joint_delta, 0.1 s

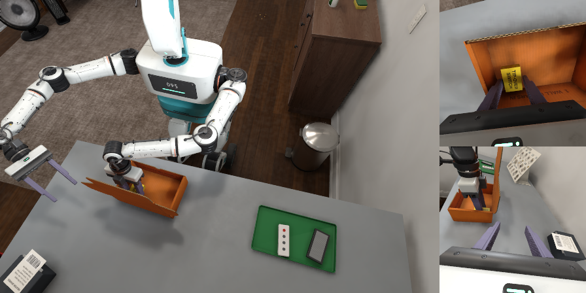R joints 102 48 -100 56 -31 68 -82, 644 -237 157, 30 78 -55, 95 -25 17, 70. L joints 93 -2 -86 64 80 -90 64, 554 -51 30, 21 0 -98, 1 100 0, 57. Torso joints 212. Base. Camera 731 399 934, -46 -17 -87, -29 96 -3

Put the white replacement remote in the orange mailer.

L544496512484533473487500 B500500500
